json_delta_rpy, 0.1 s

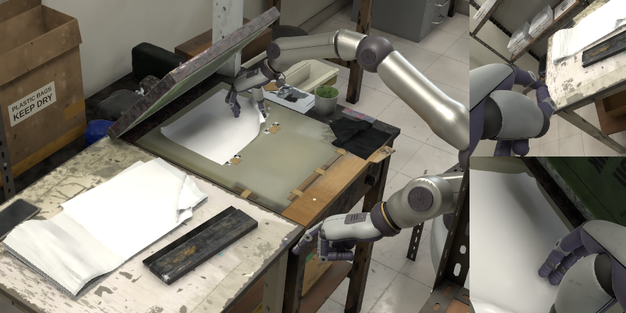R 569 -661 15, 2 0 -100, 98 -19 2, 62, tips 10 -5 137, 25 74 137, 5 73 137, -14 74 134. L 478 229 256, 17 8 -98, -93 35 -13, 0, tips 36 -86 104, 29 -124 133, 6 -28 83, -11 -25 77. Camera 771 1292 1321, -7 -80 -60, -100 6 4

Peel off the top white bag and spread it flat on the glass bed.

{"right": {"thumb": {"thumb_x": -0.1, "thumb_y": -1.1, "thumb_z": -0.1}}}
